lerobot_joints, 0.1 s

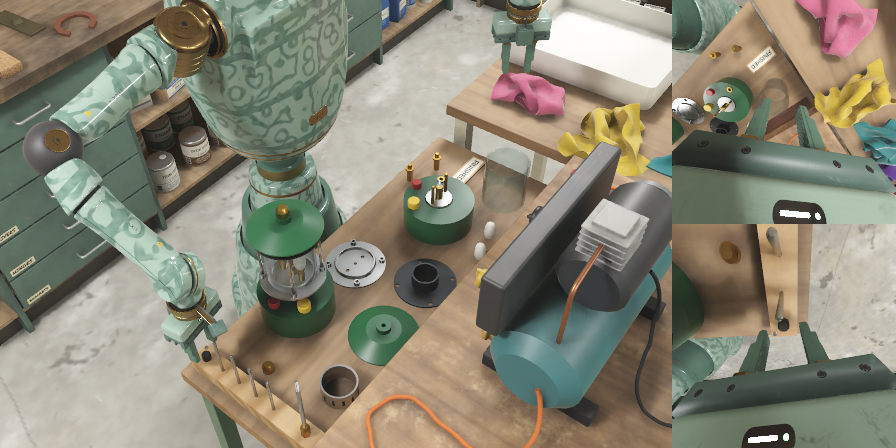R joints 65 88 -104 99 -114 56 -9, 292 -525 76, 0 0 -100, 17 -99 0, 43. L joints 118 55 -118 105 128 -93 24, 458 302 309, 1 0 -100, 76 65 1, 36. Torso joints 387. Base. Camera 1049 -919 1209, -48 50 -72, 77 64 -6
{"right_j1.pos": 65.2, "right_j2.pos": 87.8, "right_j3.pos": -103.6, "right_j4.pos": 99.0, "right_j5.pos": -114.3, "right_j6.pos": 55.6, "right_j7.pos": -9.4, "right_grip.pos": 39, "left_j1.pos": 117.8, "left_j2.pos": 55.5, "left_j3.pos": -118.3, "left_j4.pos": 105.4, "left_j5.pos": 127.6, "left_j6.pos": -93.1, "left_j7.pos": 24.1, "left_grip.pos": 33, "t1.pos": 387.2, "forward.pos": 0.0, "left.pos": 0.0, "turn_left.pos": 0.0}

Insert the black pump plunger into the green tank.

{"right_j1.pos": 65.0, "right_j2.pos": 87.7, "right_j3.pos": -103.6, "right_j4.pos": 99.0, "right_j5.pos": -114.5, "right_j6.pos": 55.2, "right_j7.pos": -9.1, "right_grip.pos": 39, "left_j1.pos": 117.7, "left_j2.pos": 55.4, "left_j3.pos": -118.3, "left_j4.pos": 105.4, "left_j5.pos": 127.6, "left_j6.pos": -93.1, "left_j7.pos": 24.1, "left_grip.pos": 33, "t1.pos": 387.2, "forward.pos": 0.1, "left.pos": -0.1, "turn_left.pos": 0.0}
